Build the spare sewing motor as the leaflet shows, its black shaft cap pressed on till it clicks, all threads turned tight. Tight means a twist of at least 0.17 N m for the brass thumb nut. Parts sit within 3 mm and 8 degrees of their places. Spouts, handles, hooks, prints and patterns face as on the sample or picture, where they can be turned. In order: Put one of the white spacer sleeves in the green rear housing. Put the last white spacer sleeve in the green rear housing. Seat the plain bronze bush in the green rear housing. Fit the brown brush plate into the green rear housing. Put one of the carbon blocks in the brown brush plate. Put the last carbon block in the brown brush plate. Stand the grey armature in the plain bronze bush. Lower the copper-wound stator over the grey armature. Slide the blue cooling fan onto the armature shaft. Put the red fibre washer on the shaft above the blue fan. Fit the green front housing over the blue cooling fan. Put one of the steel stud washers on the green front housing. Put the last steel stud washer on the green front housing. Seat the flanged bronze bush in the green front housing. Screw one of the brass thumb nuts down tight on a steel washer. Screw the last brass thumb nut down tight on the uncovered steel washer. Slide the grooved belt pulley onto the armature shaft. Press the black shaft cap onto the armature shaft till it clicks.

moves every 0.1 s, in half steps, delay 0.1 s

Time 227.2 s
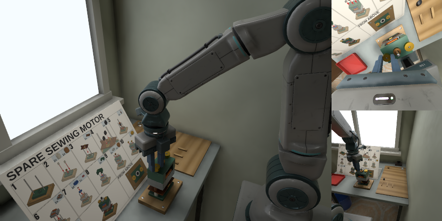C529 R493619376500600500589500546022e564511357

R499498503501606502500
R499498503501606502500
R499498503501608502500
R499498503501608502500
R499498503500602500500
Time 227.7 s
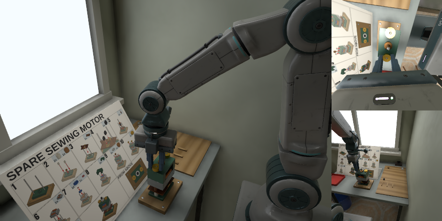C529 R493619376500600500590500456022e564511356

R499498503500568500500
hold
hold
hold
R498498501501504502510
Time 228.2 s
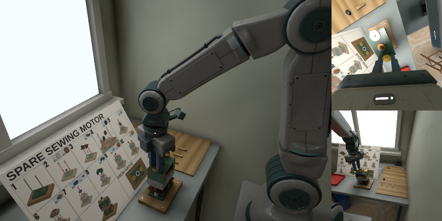C529 R493619376500600500567500426022e564511356

R498498501501504502509
hold
hold
hold
hold
R502480499
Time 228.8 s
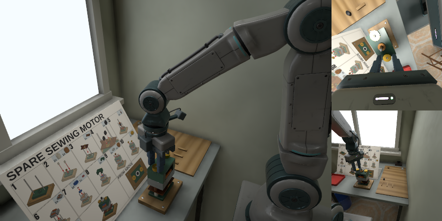C529 R493619377499600500566501425031e565511356

R503460503501498497500
R510444522501492497500
R516444547503486497500
R523466577505478496500
R525496598508474492507
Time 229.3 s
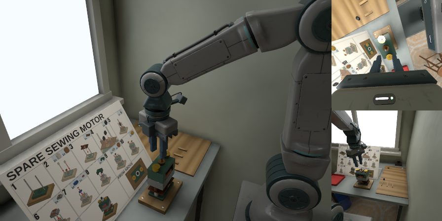C529 R495608383501600502571501430031e569511355

R515526605508472492500
R500540605508474494500
R489548601507476495500
R482552599507478495500
R479554598507478497500
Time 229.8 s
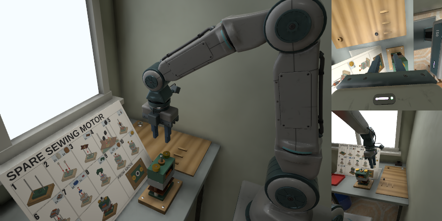C529 R496617412506599509586500450038e557514365

R479554598508478499500
R479552598508478499500
R479552596507478497500
R479552596507478497500
R477552597508478499500
